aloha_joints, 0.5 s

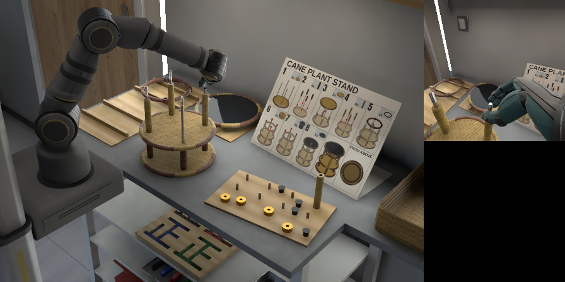R joints 40 21 12 100 59 54 -51, 521 -74 255, 1 63 -77, 100 1 2, 21, tips 12 21 105, 17 54 106, 3 56 106. Torso joints 584. Base. Camera -574 -1120 1005, 62 58 -53, 68 -73 1
[0.698, 0.361, 0.206, 1.749, 1.029, 0.950, -0.892, 0.26, 0.012, 0.021, 0.105, 0.017, 0.054, 0.106, 0.003, 0.056, 0.106, 0.584, 0.000, 0.000, 0.000]

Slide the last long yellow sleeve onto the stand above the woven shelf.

[0.828, 0.418, 0.085, 1.671, 1.109, 0.870, -0.798, 0.40, 0.012, 0.016, 0.105, 0.017, 0.062, 0.106, 0.003, 0.062, 0.106, 0.584, 0.000, 0.000, 0.000]
